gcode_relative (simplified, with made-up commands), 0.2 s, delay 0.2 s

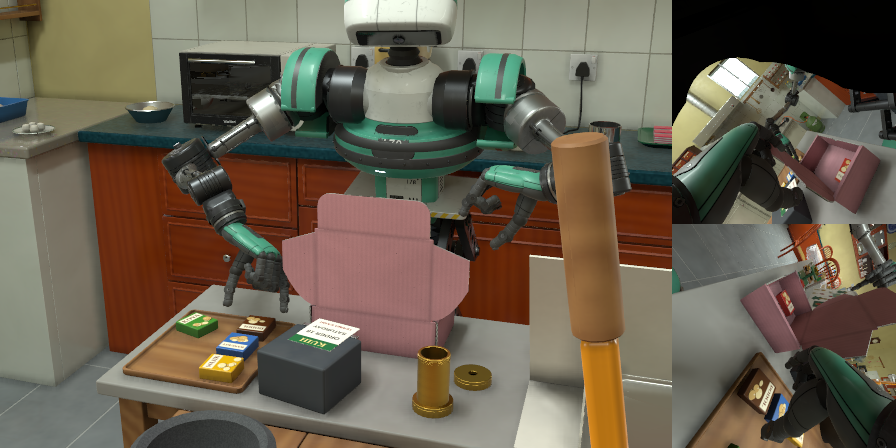R 545 -130 63, 41 3 -91, -5 100 0, 60, tips 15 -5 124, 15 98 125, 6 44 74, -10 40 66, -22 39 60. L 533 248 239, -3 -54 -84, 45 75 -49, 38, tips 15 -10 125, 15 -83 126, 6 -43 74, -10 -40 66, -21 -39 60. Base. Camera 1754 434 655, -90 -31 -32, -32 95 -1

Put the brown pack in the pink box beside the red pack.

T1 G91 G1 X-0.4 Y0.0 Z-4.8 A0.0 B0.0 C0.0 S54.2
T1 M100 (thumb) 0.0 4.7 0.0
T1 M100 (index) -0.1 -5.6 0.0
T2 G91 G1 X0.0 Y0.0 Z0.0 A0.0 B0.0 C0.0 S38.3
